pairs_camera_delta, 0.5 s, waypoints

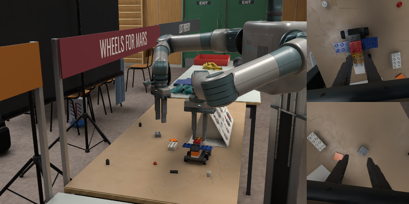R 38 85 1710, 1 97 26, -45 -22 86, 52. L 200 154 1472, 1 97 26, -94 -8 34, 31. Base. Camera 623, -1 -97 -26

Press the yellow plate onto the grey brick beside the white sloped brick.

R: position x=+0 y=+0 z=+0 | L: position x=+1 y=+4 z=+0 grip=-31 | base forward=+0 left=+0 turn_left=+0.0
